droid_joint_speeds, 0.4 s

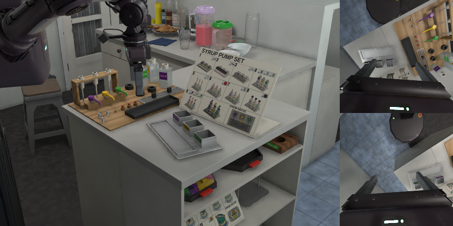R joints 134 46 -118 123 -79 28 162, 402 -190 349, 0 0 -100, 0 100 0, 110. L joints 137 40 -130 107 -74 30 149, 472 225 350, 0 0 -100, 0 100 0, 110. Torso joints 818. Base. Camera 274 -1307 783, 18 88 -43, 98 -21 -1

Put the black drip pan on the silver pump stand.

[-0.01, -0.01, -0.01, -0.02, 0.00, 0.00, -0.01, 0.00, -0.19, 0.08, -0.07, -0.05, 0.10, -0.19, 0.09, 0.18, 0.000, 0.000, 0.000, 0.000]
